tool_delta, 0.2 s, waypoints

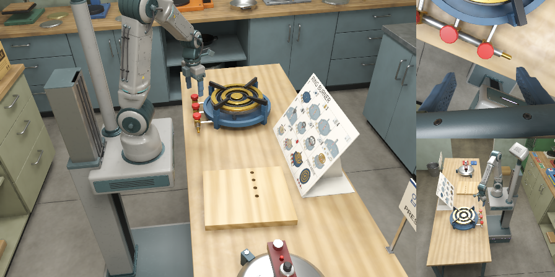R -92 725 1307, 0 100 0, 58 0 -81, 80. Base. Camera 922, -3 60 80, 100 5 0

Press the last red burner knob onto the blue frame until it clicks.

done
